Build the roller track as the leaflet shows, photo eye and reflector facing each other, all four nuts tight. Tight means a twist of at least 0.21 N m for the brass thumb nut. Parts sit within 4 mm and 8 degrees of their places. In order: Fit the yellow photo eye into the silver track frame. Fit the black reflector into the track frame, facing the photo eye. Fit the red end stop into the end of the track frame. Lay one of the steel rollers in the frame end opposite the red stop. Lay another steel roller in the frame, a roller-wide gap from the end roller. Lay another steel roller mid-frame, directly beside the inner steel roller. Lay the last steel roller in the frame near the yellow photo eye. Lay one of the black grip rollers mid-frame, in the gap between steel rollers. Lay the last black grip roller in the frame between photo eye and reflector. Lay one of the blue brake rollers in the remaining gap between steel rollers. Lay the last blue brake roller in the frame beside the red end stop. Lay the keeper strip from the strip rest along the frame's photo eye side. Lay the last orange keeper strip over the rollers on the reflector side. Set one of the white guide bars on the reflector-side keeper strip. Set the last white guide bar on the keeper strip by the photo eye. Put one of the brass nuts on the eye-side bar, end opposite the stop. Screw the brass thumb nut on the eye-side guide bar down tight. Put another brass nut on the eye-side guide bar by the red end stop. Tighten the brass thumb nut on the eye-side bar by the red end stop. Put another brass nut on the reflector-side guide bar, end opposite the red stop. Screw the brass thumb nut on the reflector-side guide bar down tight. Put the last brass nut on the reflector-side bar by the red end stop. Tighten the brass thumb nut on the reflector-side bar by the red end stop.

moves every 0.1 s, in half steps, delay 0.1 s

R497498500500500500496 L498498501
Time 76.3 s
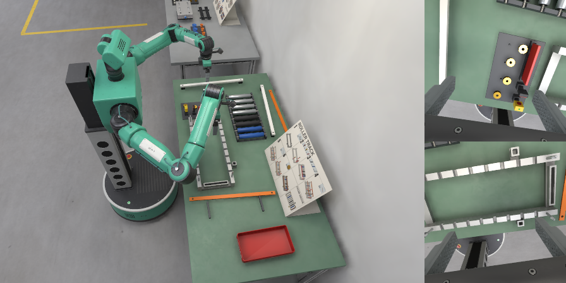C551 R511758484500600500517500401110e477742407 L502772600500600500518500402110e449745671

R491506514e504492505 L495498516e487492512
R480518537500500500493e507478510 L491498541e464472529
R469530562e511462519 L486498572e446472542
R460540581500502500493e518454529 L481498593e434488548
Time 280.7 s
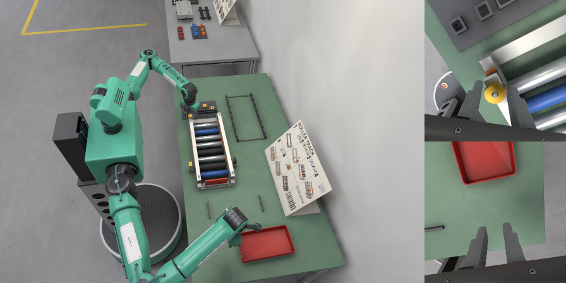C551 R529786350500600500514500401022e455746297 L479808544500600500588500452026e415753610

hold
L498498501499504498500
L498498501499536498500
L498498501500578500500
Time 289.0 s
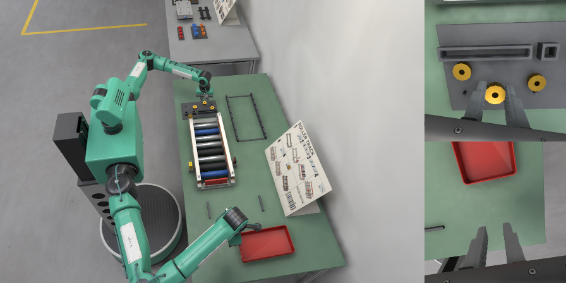C551 R529786350500600500514500401022e455747297 L501818584501600500400501504025e411755611

L494460400500450500500e537494493
L494480386498442501500e547502490
L494486383498440501500e557504486
L493488381498440501500e566504482
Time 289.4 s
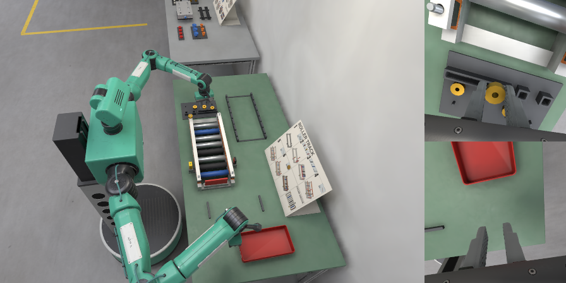C551 R529786349500600500514500401022e455746297 L500810564501600500405501468025e418753610

L493488381500440500500e572504477
L492488383500440500500e578506471
L494484383497440500500e581500466
L493488384497440500500
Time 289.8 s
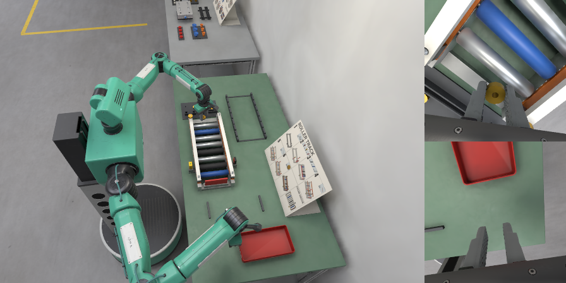C551 R530786349500600500514500401022e455746297 L499808539500600501427501432025e432754605

L493488384498438501500
L492486383500438500500
L493488384500440500500
L493488384499440498500
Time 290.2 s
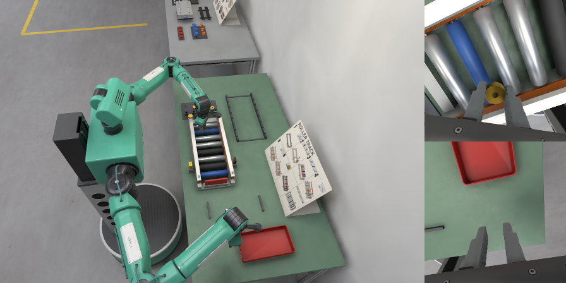C551 R530786349500600500514500401022e455747297 L499806514500600501463501407025e450755596

L493486384497440500500e588498421
L493486384497440500500e585492416
L493488384497440500500
L493488384500438500500
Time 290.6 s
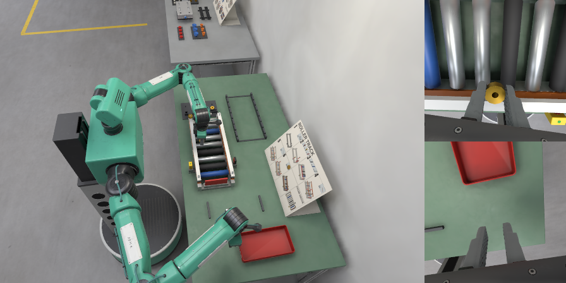C551 R530786349500600500514500401022e455747297 L498803487500600500511500401025e473754576

L491486385500438500500
L492486387499440498500
L491488385497440500500
L493488384497440500500
